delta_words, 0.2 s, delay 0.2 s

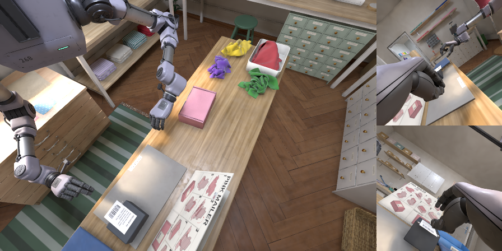R -415 719 113, 81 50 -30, 47 -87 -17, 30, tips 15 24 124, 22 69 125, 5 70 125, -11 40 66, -27 38 60. L -170 697 400, -22 91 -36, 48 42 77, 0, tips 14 -42 123, 21 -52 126, 5 -50 125, -11 -51 121, -29 -52 110. Base. Camera 1669, -2 87 50, 100 2 0

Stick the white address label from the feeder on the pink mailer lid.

R right 15 down 26 near 17 tipnear 1 tipright 3 open 1t500500500i500500500m500500500r500501500l500500500 L right 0t500498500i500502499m500501499r500500500 B500500500
